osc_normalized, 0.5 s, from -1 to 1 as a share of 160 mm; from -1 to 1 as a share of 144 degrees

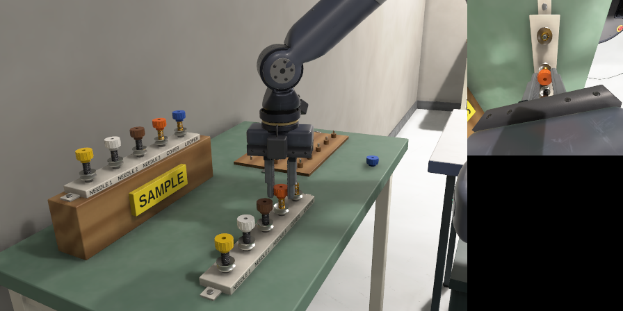R 447 255 63, 0 1 -100, -96 -29 0, 25. Base. Camera 123 930 410, 50 -80 -35, -86 -51 -5

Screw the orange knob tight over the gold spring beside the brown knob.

[0.003, 0.001, 0.004, 0.000, 0.002, -0.325, 0.69, 0.000, 0.000, 0.000]
